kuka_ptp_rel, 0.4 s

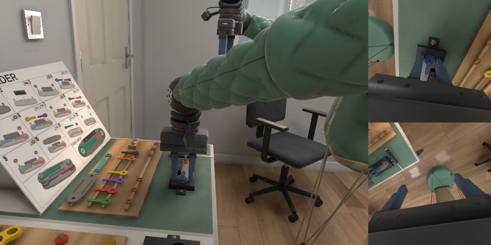R joints 105 22 -79 118 -71 97 -81, 537 84 1114, 0 0 -100, 0 -100 0, 110. L joints -38 107 24 130 91 -70 -27, 552 431 847, 0 0 -100, 97 25 0, 29. Torso joints 564. Base. Camera 359 993 1190, 31 -89 -32, -94 -34 4

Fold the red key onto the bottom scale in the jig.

L: PTP_REL {A1 2.49, A2 -0.43, A3 0.36, A4 0.03, A5 1.99, A6 -2.17, A7 -1.30}
